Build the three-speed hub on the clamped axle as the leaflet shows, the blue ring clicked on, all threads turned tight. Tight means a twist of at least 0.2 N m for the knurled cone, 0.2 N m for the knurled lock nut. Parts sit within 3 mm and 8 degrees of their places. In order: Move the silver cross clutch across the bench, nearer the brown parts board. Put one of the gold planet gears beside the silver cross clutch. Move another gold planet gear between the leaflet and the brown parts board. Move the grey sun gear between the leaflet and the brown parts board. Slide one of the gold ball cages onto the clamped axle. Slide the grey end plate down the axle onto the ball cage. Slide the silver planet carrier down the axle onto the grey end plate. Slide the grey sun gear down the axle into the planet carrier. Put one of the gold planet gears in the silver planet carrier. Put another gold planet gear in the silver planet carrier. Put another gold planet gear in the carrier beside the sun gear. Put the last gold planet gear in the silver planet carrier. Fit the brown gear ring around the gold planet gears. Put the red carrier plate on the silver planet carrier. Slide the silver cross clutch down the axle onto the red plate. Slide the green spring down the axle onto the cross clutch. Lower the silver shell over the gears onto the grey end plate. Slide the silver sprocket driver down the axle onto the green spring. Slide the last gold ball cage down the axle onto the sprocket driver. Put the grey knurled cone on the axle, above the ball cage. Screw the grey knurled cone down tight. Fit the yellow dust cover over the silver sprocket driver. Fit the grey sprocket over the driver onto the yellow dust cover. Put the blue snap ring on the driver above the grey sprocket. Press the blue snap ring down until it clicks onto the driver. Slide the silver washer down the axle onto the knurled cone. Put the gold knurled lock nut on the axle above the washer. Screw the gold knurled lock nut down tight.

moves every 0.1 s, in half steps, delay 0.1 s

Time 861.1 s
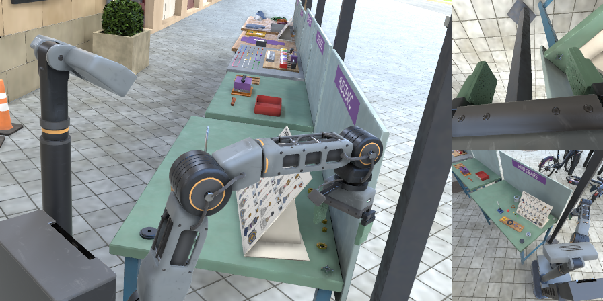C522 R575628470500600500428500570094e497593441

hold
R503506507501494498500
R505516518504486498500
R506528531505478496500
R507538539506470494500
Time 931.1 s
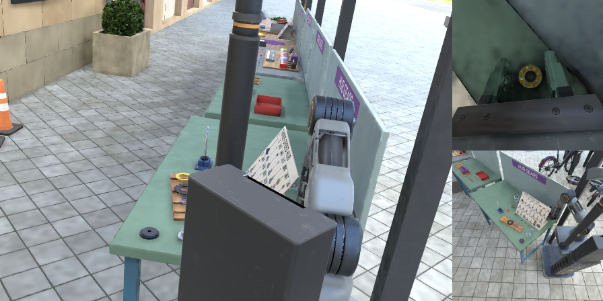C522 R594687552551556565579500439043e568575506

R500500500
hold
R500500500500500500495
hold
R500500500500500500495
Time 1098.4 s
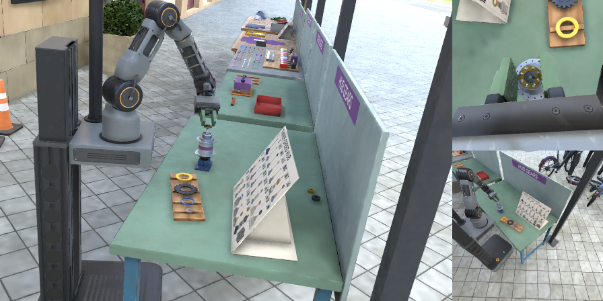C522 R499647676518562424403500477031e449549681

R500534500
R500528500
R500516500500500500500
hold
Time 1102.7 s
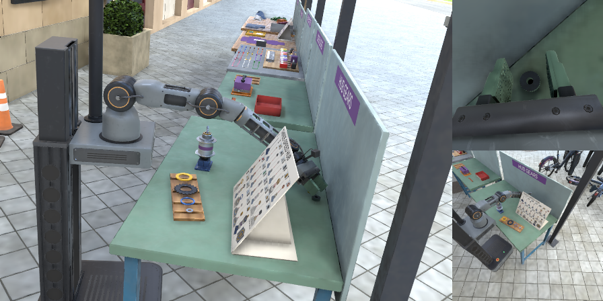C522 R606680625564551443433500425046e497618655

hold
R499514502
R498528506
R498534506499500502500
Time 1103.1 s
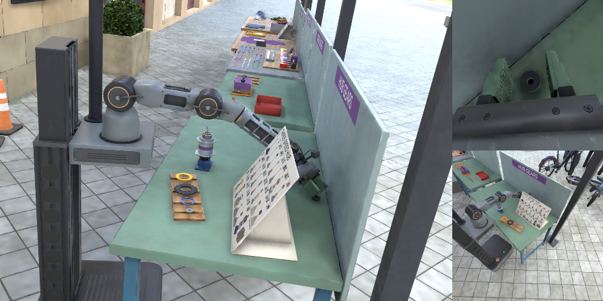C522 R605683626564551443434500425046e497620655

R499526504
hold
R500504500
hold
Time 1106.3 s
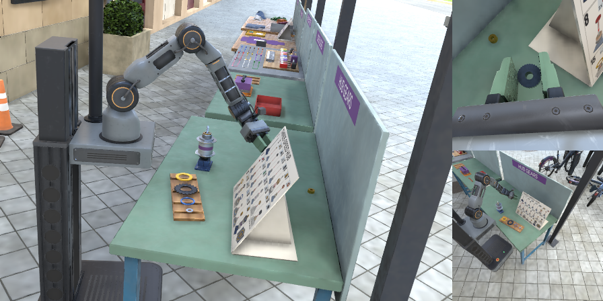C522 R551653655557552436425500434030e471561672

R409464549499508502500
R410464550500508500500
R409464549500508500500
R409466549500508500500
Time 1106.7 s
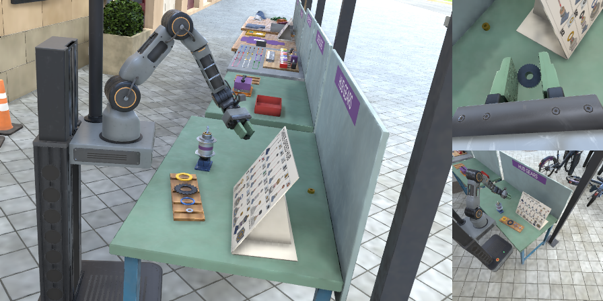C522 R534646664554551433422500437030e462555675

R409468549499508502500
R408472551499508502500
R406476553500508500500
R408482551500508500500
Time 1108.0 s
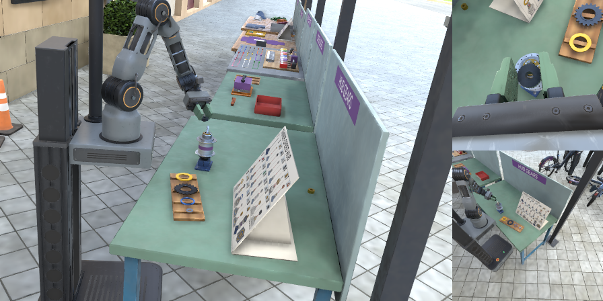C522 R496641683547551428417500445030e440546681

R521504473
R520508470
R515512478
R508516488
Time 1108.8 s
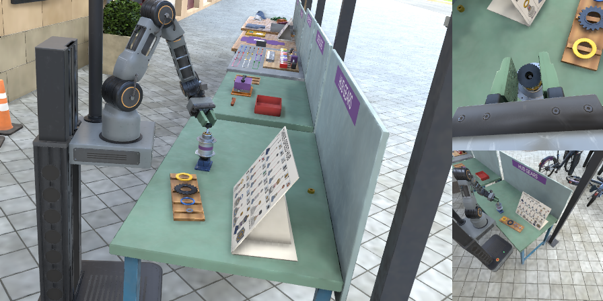C522 R500647677547551428417500445030e446549683

R502524501
hold
hold
R503506499502500501511
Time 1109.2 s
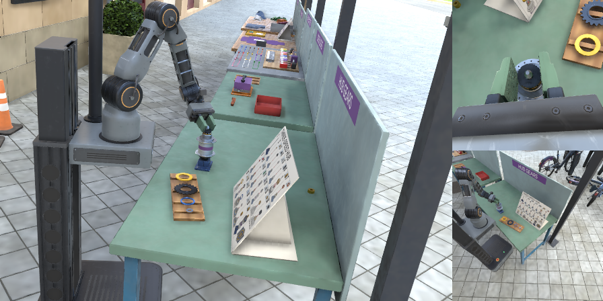C522 R500650677547551428417500445030e447550685

hold
hold
hold
hold
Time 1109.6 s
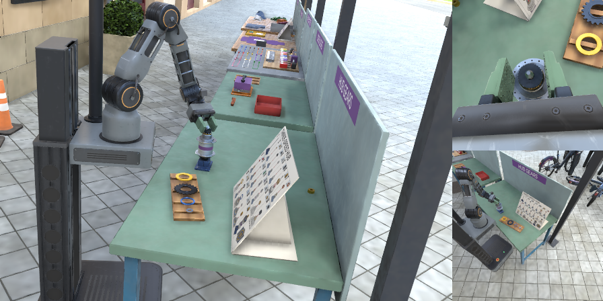C522 R500651677547552428417499445041e448550685

R499494502505500503500
R499492502512500508500
R500492500521500512500
R498496499526500515500
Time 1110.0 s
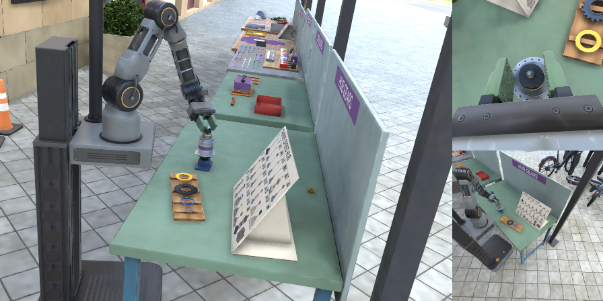C522 R500650677544559433417500445041e445548681

R498500499528500519500
R497502501530500520500
R499502502531500521500
R498502503531500521500
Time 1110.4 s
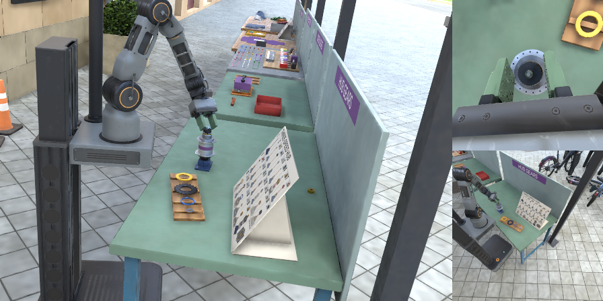C522 R499650677534578448417500445041e440544673

R498502503531500521500
R498502503531500521500
R498500503533500522500
R498500503533500522500
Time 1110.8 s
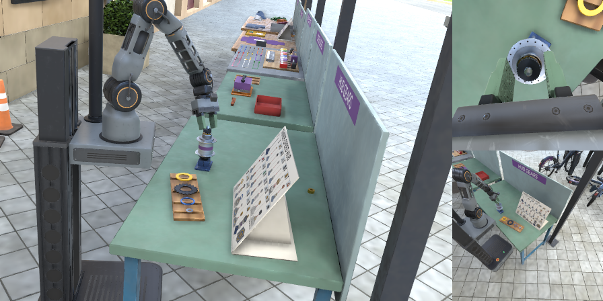C522 R499650678521592467417499445041e438542667

R496500502533500520500
R496502502531500519500
R498502503528500519500
R499500504526500518500
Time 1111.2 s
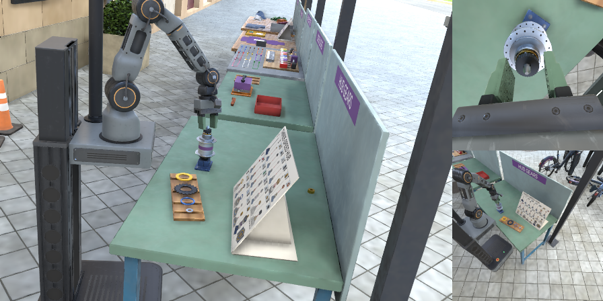C522 R499650679507599488417500445041e438542664

R498500503522500515500
R496502502515500510500
hold
hold
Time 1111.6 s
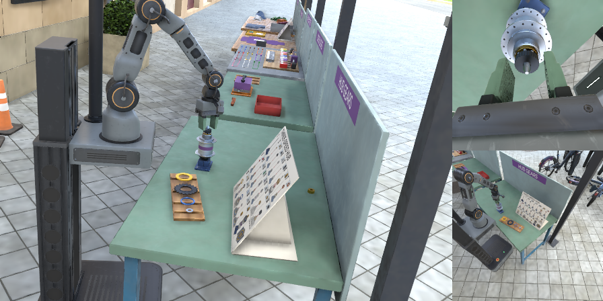C522 R498651679500600500417499445041e439542663

hold
R500506500
R502512501503500499500
R503514499
R501512498500500500500
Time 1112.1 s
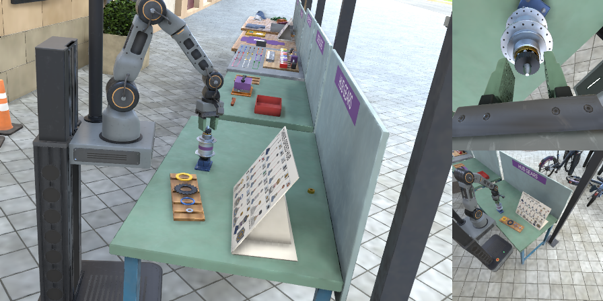C522 R498652679500600501417500445041e441542663

hold
hold
hold
R500500500500500500460
hold
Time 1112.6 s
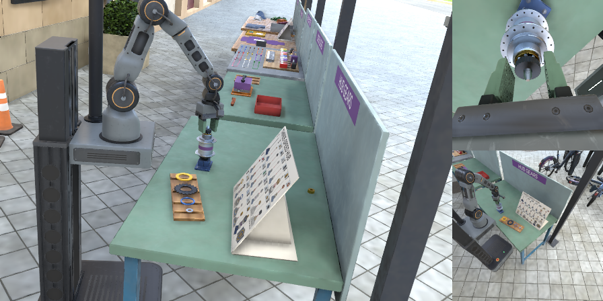C522 R498653679500600500417500445041e441543663

hold
hold
hold
hold
hold
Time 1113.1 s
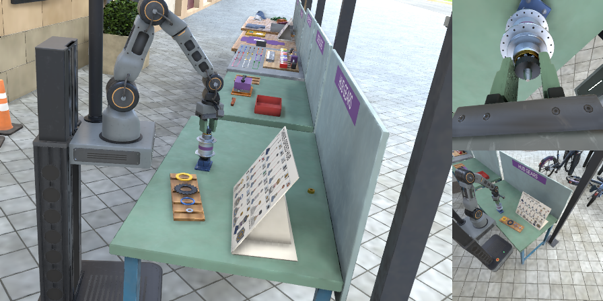C522 R498653679500600500417500445030e441543663

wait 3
R500502500
hold
hold
R500502500500544500500
R500502500500590500500
R500502500500610500500
R500502500500612500500
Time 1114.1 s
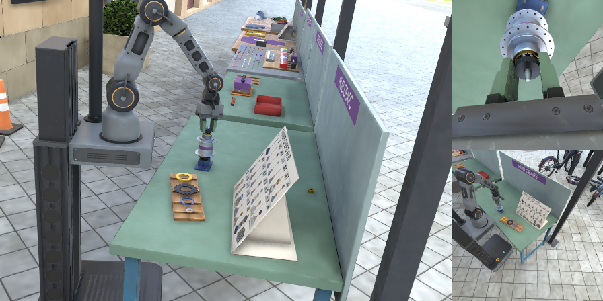C522 R498653679500600500402500481030e441543663

R500502500498614499500
R500502500498614499500
R500502500500612500500
R500502500500612500500
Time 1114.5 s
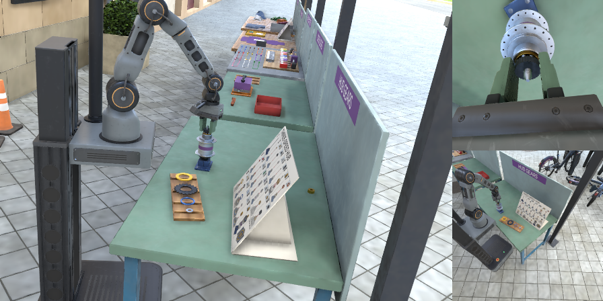C522 R498654679500600500419500558030e441543663

R501502498498612499500
R501502498498612499500
R501502498498612499500
R501502498498612499500
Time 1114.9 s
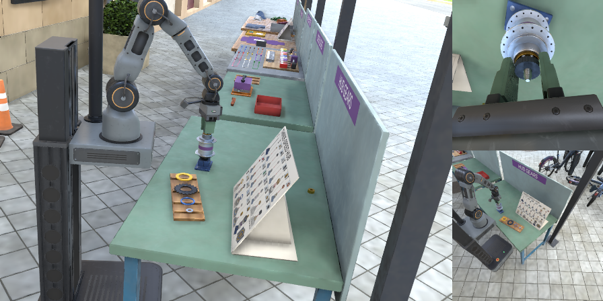C522 R498654679500600501485499599030e441543663

R501502498498612499500
R501502498497612501500
R501502498497612501500
R501502498499612502500
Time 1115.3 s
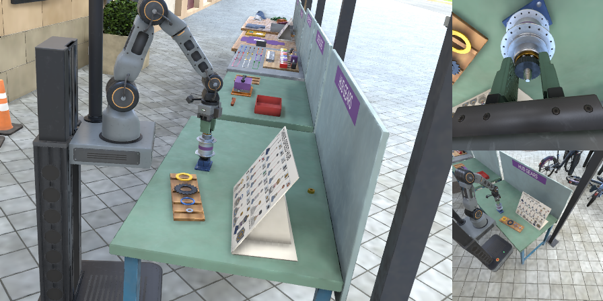C522 R498654679500600500561500579030e441543663

R501502498499612502500
R501502498499612502500
R501502498497612501500
R501502498499612502500
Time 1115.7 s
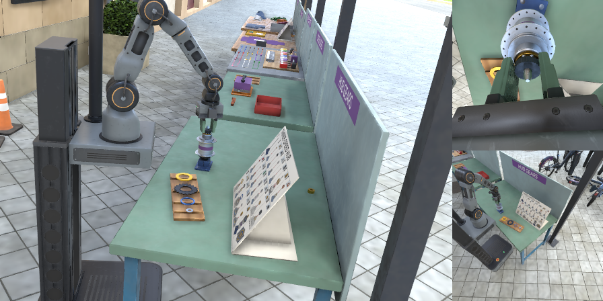C522 R498654679500600500599500510030e441543663

R501502498500610500500
R501502498500610500500
R501502498500612500500
R501502498500606500510
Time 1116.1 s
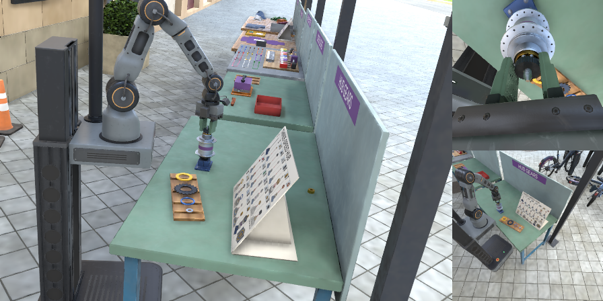C522 R498654679500600500577500436030e441543663

R501502498500570500509
R501502498500528500500
R500500500500506500500
hold
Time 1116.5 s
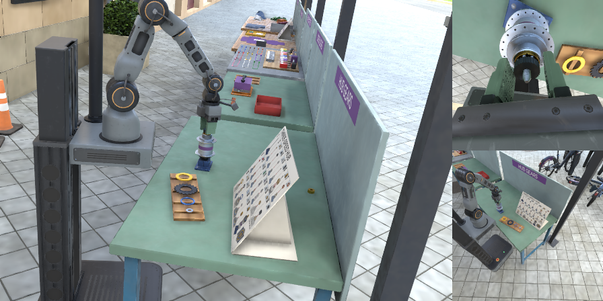C522 R499654679500600500545500410040e442543663

hold
hold
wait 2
R500500500500454500500
R500500500500406500500
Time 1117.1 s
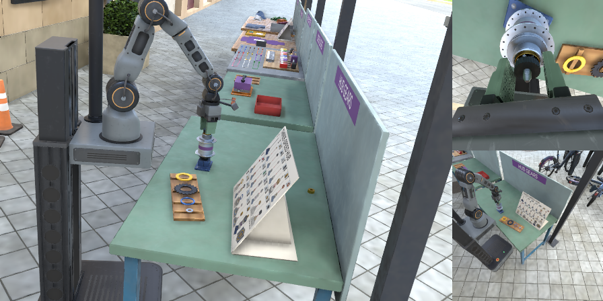C522 R499654679500600500547500412039e442543663

R500500500500386500500
R500500500500384500500
R500500500500384500500
R500500500500384500500
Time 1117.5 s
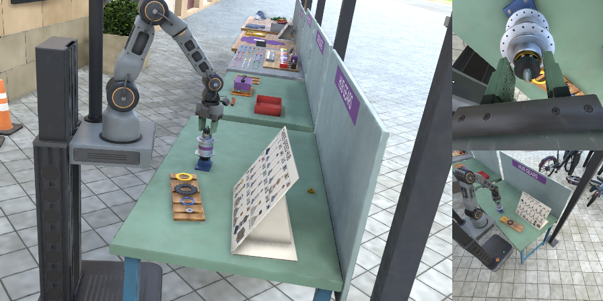C522 R499654679500600500596500473039e441543663

R500500500500384500500
R500500500500384500500
R500500500500384500500
R498500499499384502500
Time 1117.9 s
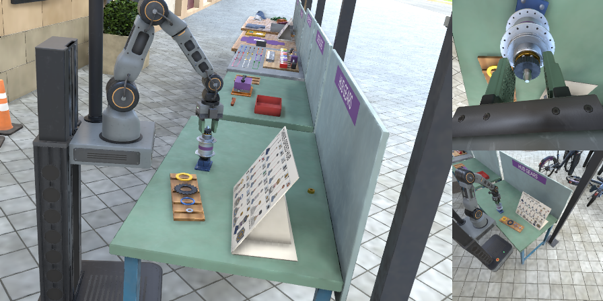C522 R499654679501600500584500554039e441543663

R498500499499384502500
R500500500502384501500
R503500499502384501500
R501498498500384500500
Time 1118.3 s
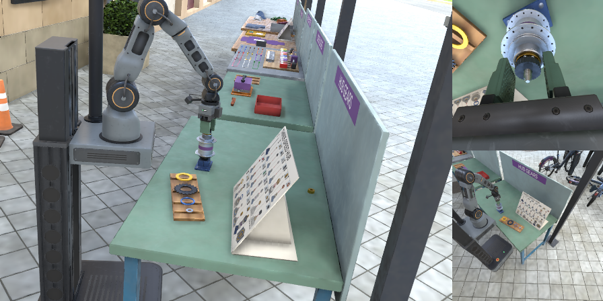C522 R498654679500600500517500599039e441543663

R500498500500384500500
R499500502500384500500
R500500500500384500500
R500500500500384500500
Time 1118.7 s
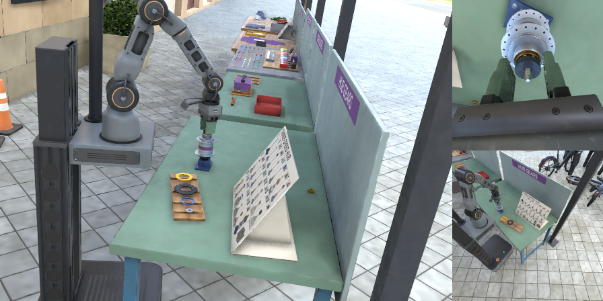C522 R498654679500600500438500579039e441543663

R500500500500384500500
R500500500500384500500
R500500500500384500500
R500500500502384501500
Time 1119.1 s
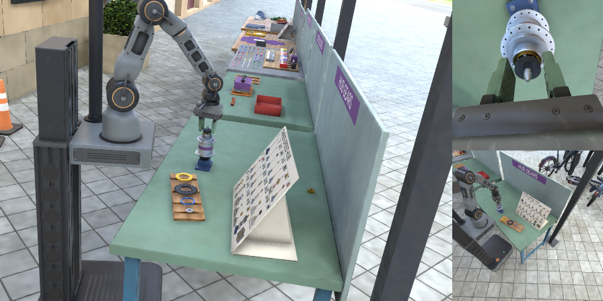C522 R498654679500600500400500507039e441543663

R500500500500384500500
R501500498500386500500
R500498500500384500500
R500498500500384500461
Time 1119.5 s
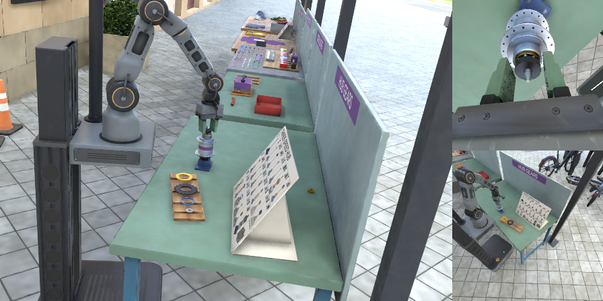C522 R498654679500600500428500431039e441543663

R500500500500384500500
R500500500500392500500
R500500500500430500500
hold
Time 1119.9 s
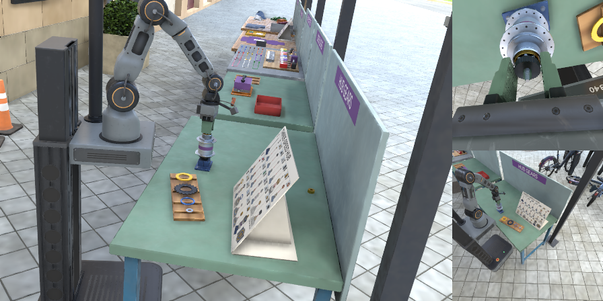C522 R498654679500600500498500400031e441543663

R500500500500496500500
hold
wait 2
R500500500500546500500
R500500500500592500500
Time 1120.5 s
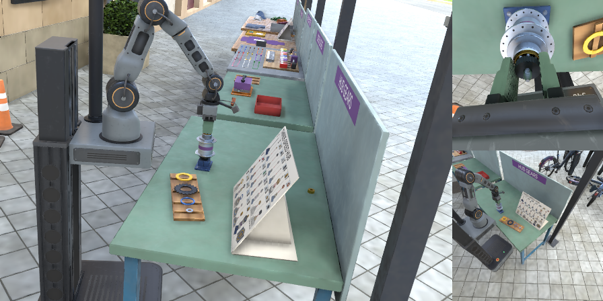C522 R498654679500600500500500400030e441543663

R500500500500614500500
R500500500500616500500
R500500500500616500500
R500500500500616500500
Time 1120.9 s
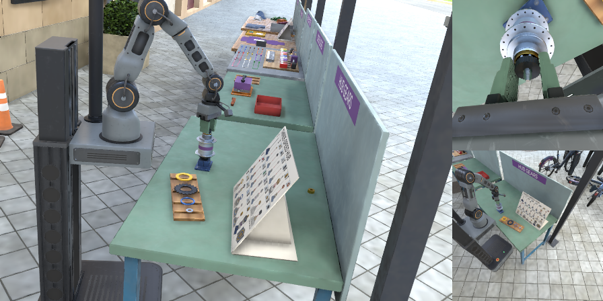C522 R498654679500600500428500431030e441543663

R500500500500616500500
R500500500500616500500
R500500500500616500500
R500500500498616499500
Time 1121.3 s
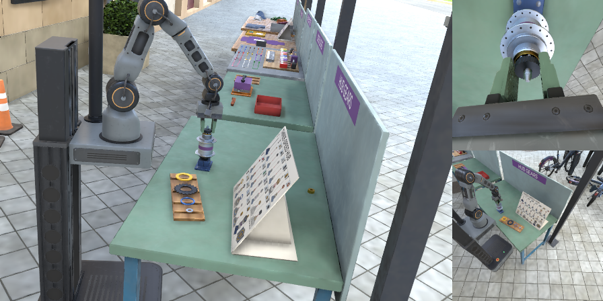C522 R498654679500600501400500507030e441543663

R500500500498614499500
R500500500500614500500
R500500500500616500500
R501500498500616500500
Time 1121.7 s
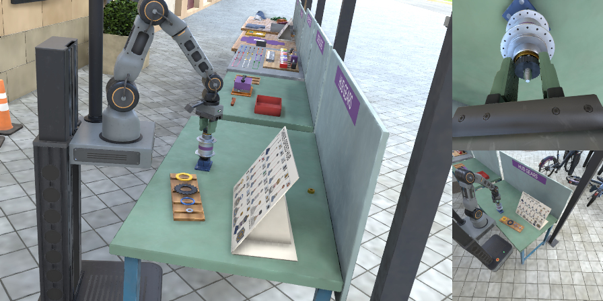C522 R498654679500600500438500578030e441543663

R501500498500616500500
R501500498498616499500
R501500498498616499500
R501500498498616499500
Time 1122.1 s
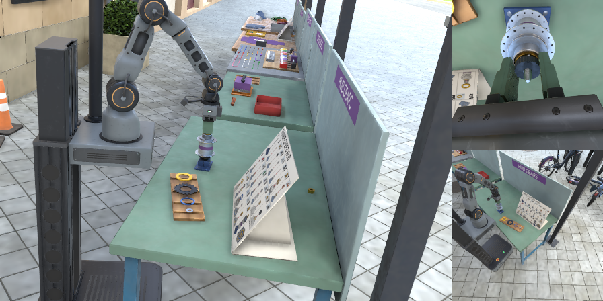C522 R498654679500600500516500599030e441543663

R501500498500616500500
R501500498499616502500
R501500498499616502500
R501500498497616501500
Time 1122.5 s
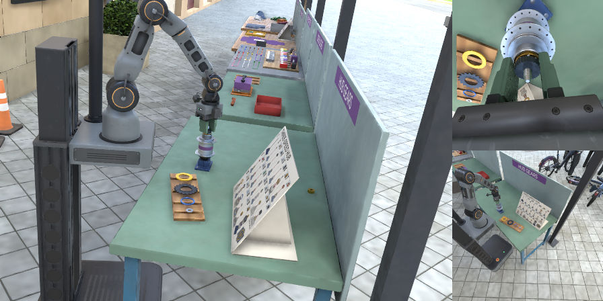C522 R498654679500600500584500554030e441543663

R501500498497614501500
R501500498499614502500
R501500498500616500500
R501500498500616500500
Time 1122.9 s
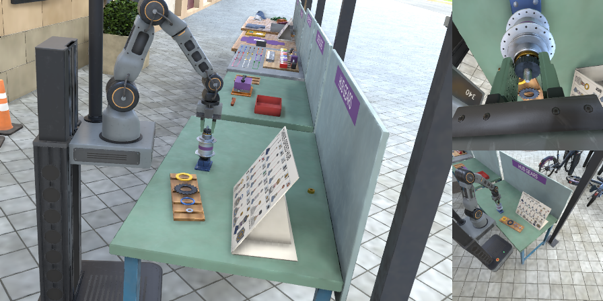C522 R498654679500600500597500475030e441543663

R500500500500616500500
R500500500500608500510
R500500500500572500509
R500500500500530500500
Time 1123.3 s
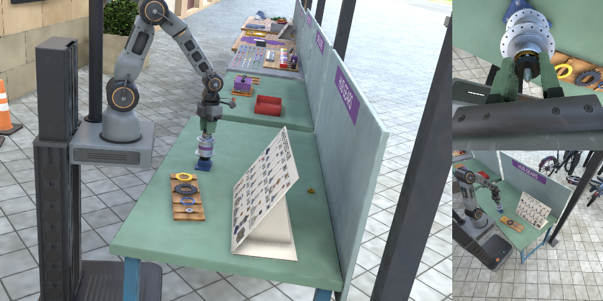C522 R498654679500600500551500414030e442543663

hold
hold
hold
hold
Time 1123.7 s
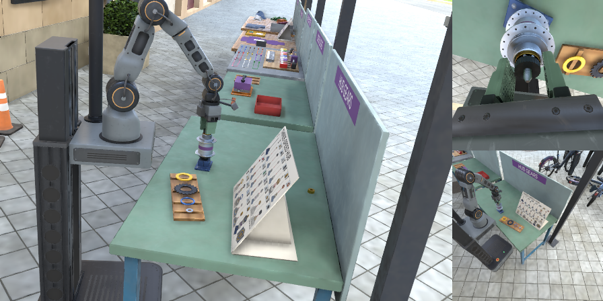C522 R498654679500600500545500411039e442543663

hold
R501500498500454500500
R501500498500408500500
R500500500500386500500
R500500500500384500500
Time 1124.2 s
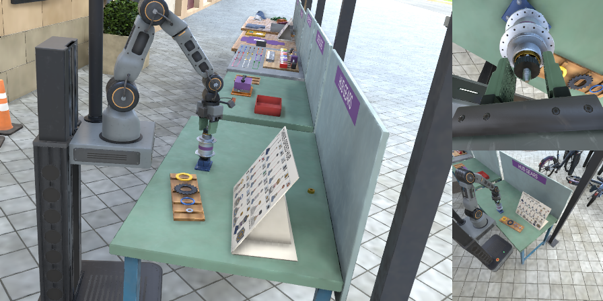C522 R499654679500600500584500445039e442543663

R500500500500384500500
R500500500500384500500
R500500500500384500500
R500498500499384502500
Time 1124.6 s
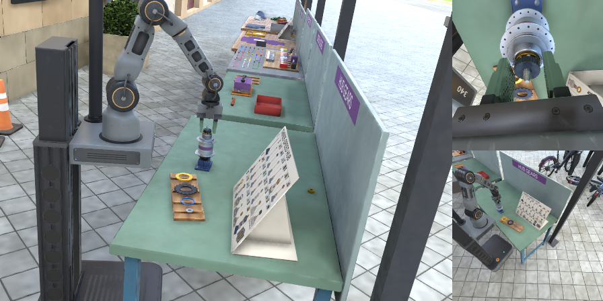C522 R499654679500600500599500515039e441543663

R500498500499384502500
R500500500502384501500
R500500500502384501500
R500500500500384500500
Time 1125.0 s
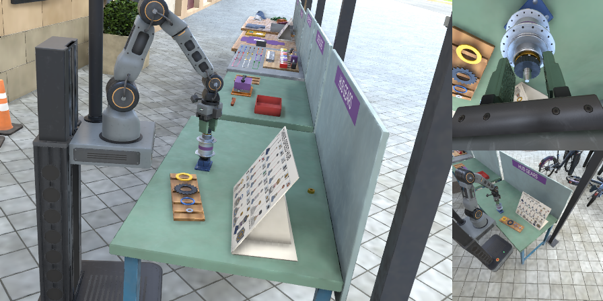C522 R498654679500600500546500589039e441543663

R500500500500384500500
R500500500500384500500
R500500500500384500500
R500500500500384500500
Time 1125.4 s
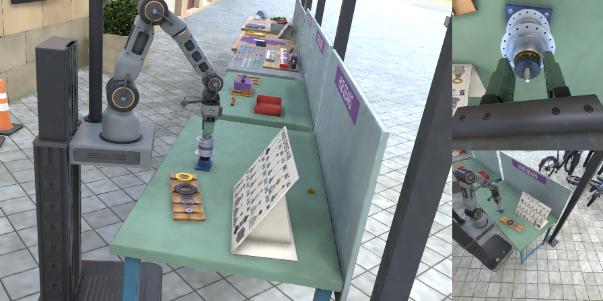C522 R499654679501600500465500594039e441543663

R500500500502384501500
R500500500502384501500
R500500500500384500500
R500500500500384500500
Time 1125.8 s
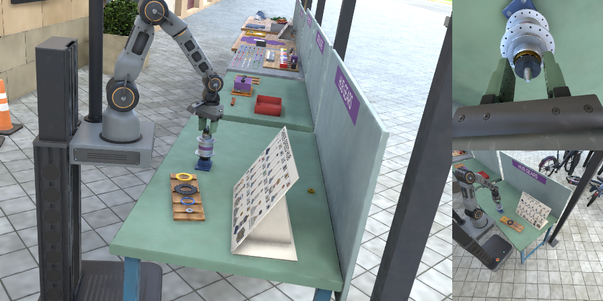C522 R499654679500600501407500536039e441543663

R500500500500384500500
R501500498500384500500
R500500500500384500500
R500500500500386500500
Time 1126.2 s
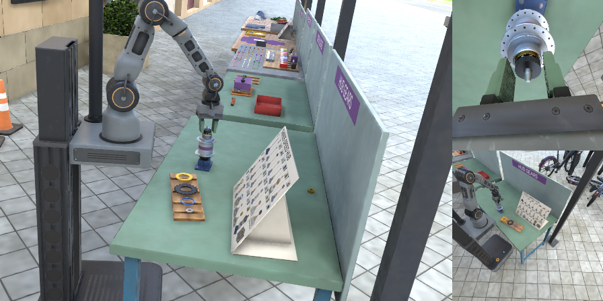C522 R499654679500600500411500455039e442543663

R500500500500384500500
R500500500500384500461
R500500500502384501500
R500500500502392501500
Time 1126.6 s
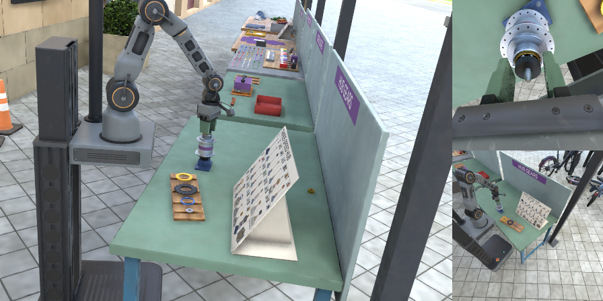C522 R498654679500600500473500404039e442543663

R501500498500430500500
hold
R498500499500496500500
hold
